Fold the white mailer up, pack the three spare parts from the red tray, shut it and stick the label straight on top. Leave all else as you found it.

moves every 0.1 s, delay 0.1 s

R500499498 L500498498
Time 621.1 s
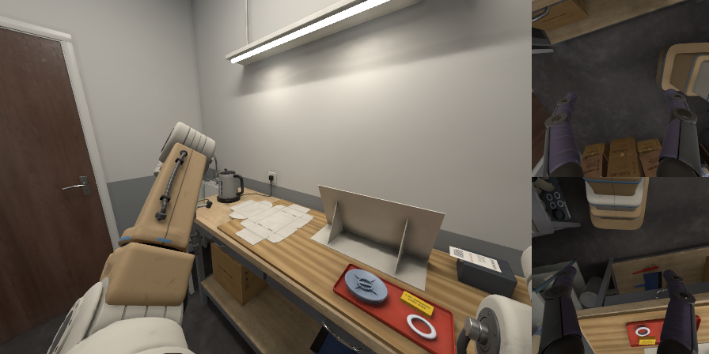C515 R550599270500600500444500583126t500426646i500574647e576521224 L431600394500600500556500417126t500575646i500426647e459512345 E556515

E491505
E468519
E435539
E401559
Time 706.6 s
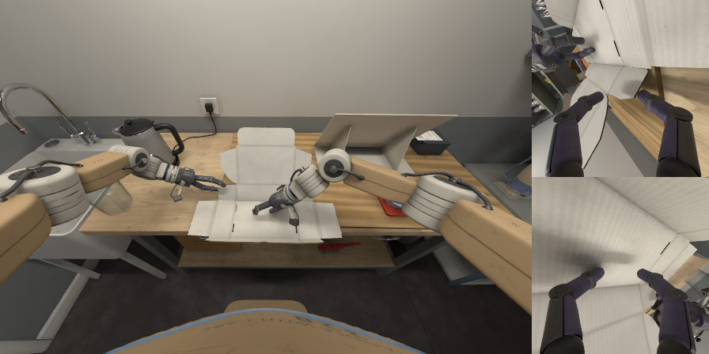C548 R499639330448585512418456463048t500468645i500533646e582572295 L460633352585552507449580531051t500534646i500467647e404566294 E500548

L511495474
L508489469
L513489469t500499500e472505479
Rt500490502 L522490474e484504486
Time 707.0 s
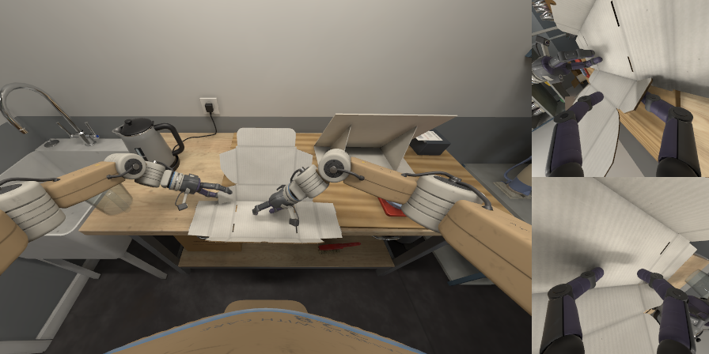C548 R500639330449585513418456463050t500467645i500533646e583572295 L465630341585552508448580531051t500535646i500467647e391569285 E500548

L529492480
L533494489
L533496499t500498500
L532499506
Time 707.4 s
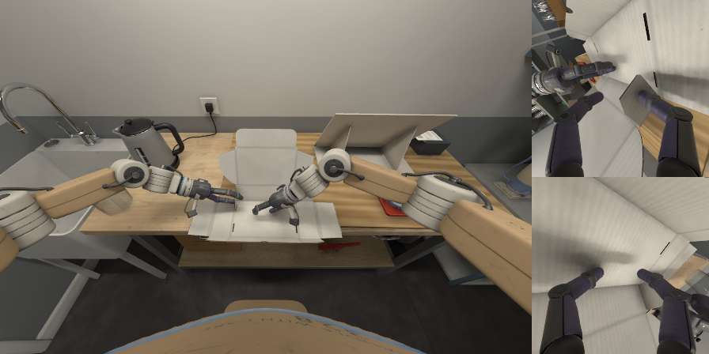C548 R500638331448585513418456463049t500467646i500533646e583572295 L476628336585552508448580531051t500535646i500467647e390571283 E500548

L527502511t500498500
L521504514
L516506515
Rt500490502 L510505510
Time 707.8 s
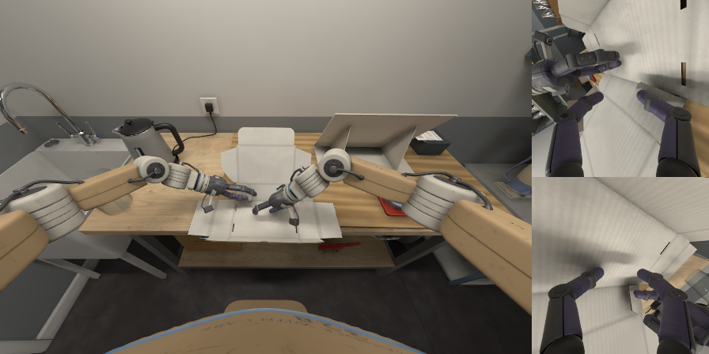C548 R500638331448585513418456463049t500467646i500533646e583572295 L486630342585552507449580531049t500533646i500467647e400572289 E500548

hold
Rt500490502 L494496492
L483490477t500501500
L471489473
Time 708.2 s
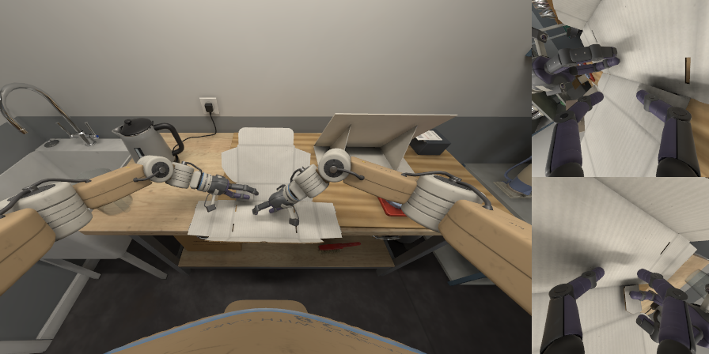C548 R499638330448585513418456463049t500468646i500533646e582572295 L484629340585552508448580531049t500532646i500467647e398573287 E500548

L461491478
L459494481
L462496479
Rt500490501 L465499472
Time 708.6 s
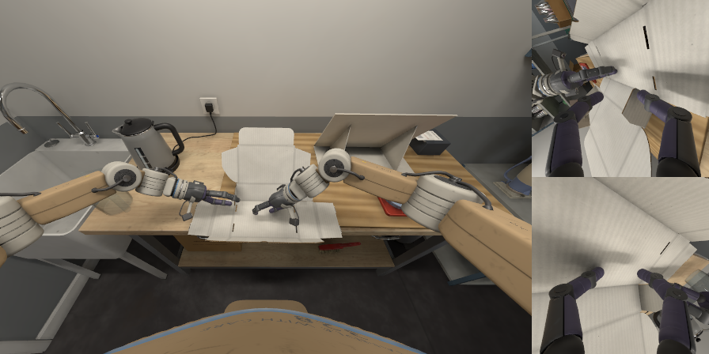C548 R500638331449585513418456463049t500468646i500533646e583572295 L470627332585552508448580531050t500533646i500467647e386571280 E500548

L468499468
L478498474
L492499487
hold
